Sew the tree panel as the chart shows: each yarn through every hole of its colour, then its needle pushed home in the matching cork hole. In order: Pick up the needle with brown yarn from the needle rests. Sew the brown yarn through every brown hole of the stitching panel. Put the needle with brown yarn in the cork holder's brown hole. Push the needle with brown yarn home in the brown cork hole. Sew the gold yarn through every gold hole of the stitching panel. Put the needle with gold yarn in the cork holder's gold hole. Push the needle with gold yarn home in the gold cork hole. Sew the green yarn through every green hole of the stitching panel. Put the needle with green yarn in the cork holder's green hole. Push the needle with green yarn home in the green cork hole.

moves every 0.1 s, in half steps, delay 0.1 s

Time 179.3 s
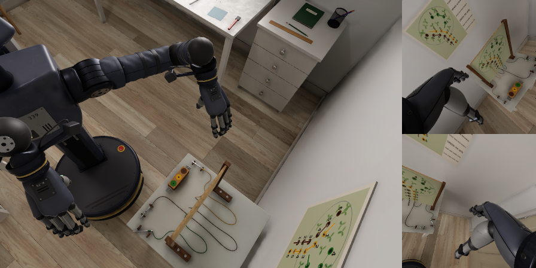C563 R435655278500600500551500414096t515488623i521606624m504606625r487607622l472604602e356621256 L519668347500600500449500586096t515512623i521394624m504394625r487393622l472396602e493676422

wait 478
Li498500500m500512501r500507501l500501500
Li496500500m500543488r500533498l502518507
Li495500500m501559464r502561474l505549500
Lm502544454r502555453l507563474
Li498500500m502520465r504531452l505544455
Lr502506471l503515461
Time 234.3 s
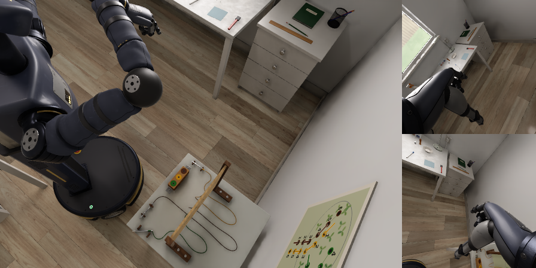C563 R461655423500600500591500541072t515488623i515605624m506544574r490540567l478539560e474621341 L401668514500600500409500459072t515512623i516395624m506456575r490460566l479461560e326676497

L502500498 B500500512
R502500496 L504500498
B505500501
B515500500
B526500500
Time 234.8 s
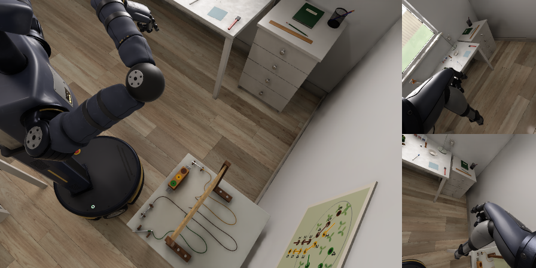C563 R460655426500600500590500544072t515488623i515605624m506544574r490540567l478539560e475621345 L398668515500600500410500456072t515512623i516395624m506456575r490460566l479461560e321676496

R508504506 B535500499
B544500500
B552500500
B559500501
B564500501
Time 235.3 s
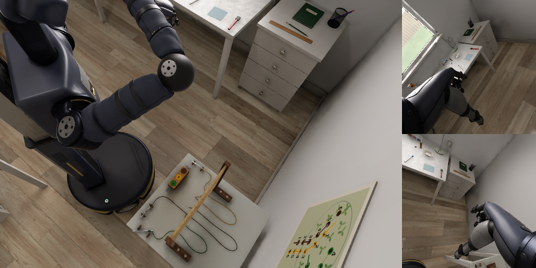C563 R480655436500600500590500544072t515488623i515605624m506544574r490540567l478539560e494621354 L419668525500600500410500456072t515512623i516395624m506456575r490460566l479461560e339676505

B567500501
B568500501
L500500500 B568500501
B566500501
B563500501
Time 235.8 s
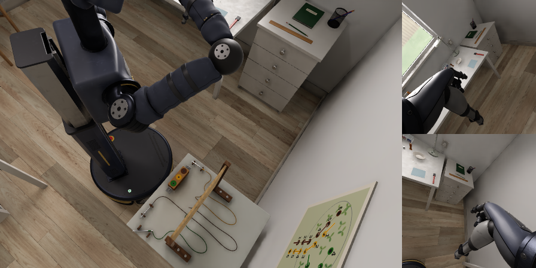C563 R513655452500600500590500544072t515488623i515605624m506544574r490540567l478539560e526621370 L451668541500600500410500456072t515512623i516395624m506456575r490460566l479461560e371676520

B557500501
B550500501
B542500501
B533500500
B523500500
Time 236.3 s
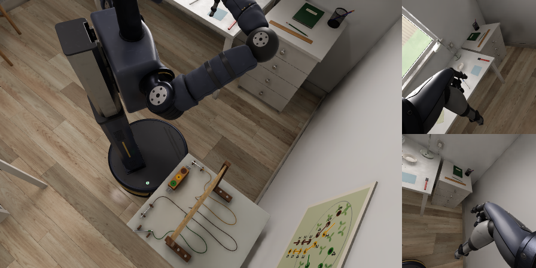C563 R538655465500600500590500544072t515488623i515605624m506544574r490540567l478539560e552621383 L475668553500600500410500456072t515512623i516395624m506456575r490460566l479461560e396676533

B512500500
B504500499
B500500494
B499500488
B499500481
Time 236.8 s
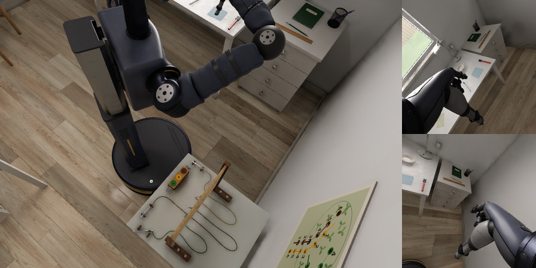C563 R541655466500600500590500543072t515488623i515605624m506544574r490540567l478539560e558621385 L480668555500600500410500457072t515512623i516395624m506456575r490460566l479461560e403676536

B500500475
R502500498 B500500468
B500500463
L502498498 B500500457
B500500452
